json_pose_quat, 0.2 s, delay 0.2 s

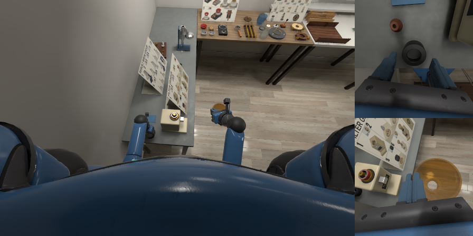R 451 -209 310, 68 19 -71, 27 -96 0, 4. L 396 214 70, 1 0 -100, -24 -97 0, 72. Base. Camera 92 1 988, 42 0 -91, 1 -100 0
{"right": {"position": [0.451, -0.209, 0.310], "rotation": [0.053, -0.915, -0.125, -0.379], "gripper": 0.004}, "left": {"position": [0.396, 0.214, 0.070], "rotation": [0.001, 0.992, -0.123, 0.008], "gripper": 0.072}, "base": [0.000, 0.000, 0.000]}

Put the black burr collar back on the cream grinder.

{"left": {"position": [0.396, 0.215, 0.064], "rotation": [-0.001, 0.992, -0.125, 0.002]}}
